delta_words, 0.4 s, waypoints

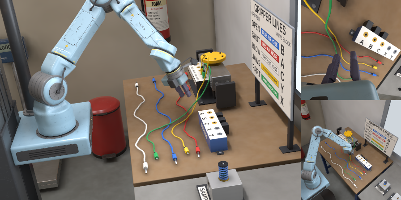R 57 742 1575, 39 92 2, 67 -27 -69, 27. Camera 870, -5 43 90, 99 11 0

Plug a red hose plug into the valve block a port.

R right 5 down 18 near 94 tipnear 10 ccw 19 tipleft 14
